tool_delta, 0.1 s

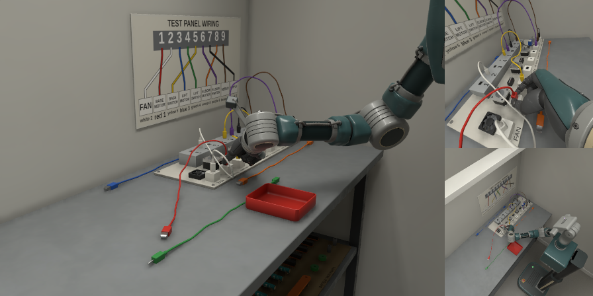R 21 351 1097, -59 71 39, 52 -3 85, 3, tips 18 34 124, 18 59 125, 6 45 62, -10 43 56, -22 42 51. Base. Camera 399, 0 28 96, 100 -1 0

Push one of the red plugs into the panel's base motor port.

R501500500500499500500t500499500i500501500m500499501r500500500l500500500 B500500500
